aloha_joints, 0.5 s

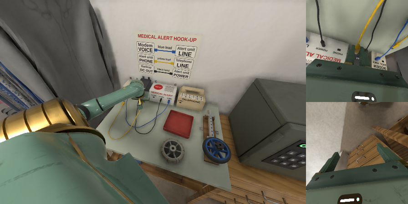R joints 13 41 -27 102 75 -108 63, 374 -319 775, 0 0 -100, 0 100 0, 110. L joints 6 53 -2 100 57 -90 76, 456 530 888, 39 31 -87, -62 78 0, 14. Torso joints 369. Base. Head 47 43. Camera 112 60 1411, 50 53 -68, 73 -69 0
[0.111, 0.920, -0.035, 1.750, 0.995, -1.571, 1.332, 0.12, 0.225, 0.719, -0.465, 1.784, 1.301, -1.889, 1.093, 1.00, 0.369, 0.000, 0.000, 0.000, 0.812, 0.750]

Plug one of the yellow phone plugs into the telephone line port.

[0.390, 0.687, -0.274, 1.736, 0.891, -1.784, 1.461, 0.00, 0.224, 0.719, -0.465, 1.784, 1.301, -1.888, 1.092, 1.00, 0.369, 0.000, 0.000, 0.000, 0.812, 0.750]
